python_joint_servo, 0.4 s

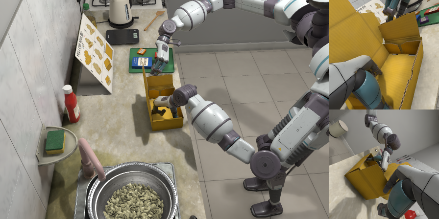R joints 90 59 -83 94 133 -35 -99, 768 -206 1021, 52 30 -80, -8 95 30, 18, tips 22 32 152, 23 86 153, 8 54 84. L joints 63 30 -52 101 43 -70 18, 729 14 918, 0 -1 -100, -82 57 0, 80, tips 21 11 153, 22 -126 154, 9 -54 93. Torso joints 516. Base. Camera 842 1146 2112, -7 -70 -71, -100 9 1
right.servo_j([1.566, 1.034, -1.457, 1.639, 2.330, -0.612, -1.721])
right.gripper.move(0.018)
right.move_thumb(0.022, 0.032, 0.152)
right.move_index(0.023, 0.086, 0.153)
right.move_middle(0.008, 0.054, 0.084)
left.servo_j([1.095, 0.515, -0.901, 1.755, 0.743, -1.229, 0.322])
left.gripper.move(0.080)
left.move_thumb(0.021, 0.011, 0.153)
left.move_index(0.022, -0.126, 0.154)
left.move_middle(0.009, -0.054, 0.093)
torso.move(0.516)
base.move(0.000, 0.000, 0.000)

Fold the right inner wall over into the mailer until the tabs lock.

right.servo_j([1.521, 0.992, -1.438, 1.688, 2.300, -0.474, -1.714])
right.gripper.move(0.031)
right.move_thumb(0.022, 0.023, 0.153)
right.move_index(0.022, 0.094, 0.155)
right.move_middle(0.008, 0.054, 0.093)
left.servo_j([1.086, 0.520, -0.904, 1.747, 0.744, -1.205, 0.302])
left.gripper.move(0.065)
left.move_thumb(0.018, 0.007, 0.153)
left.move_index(0.024, -0.124, 0.155)
left.move_middle(0.008, -0.054, 0.093)
torso.move(0.515)
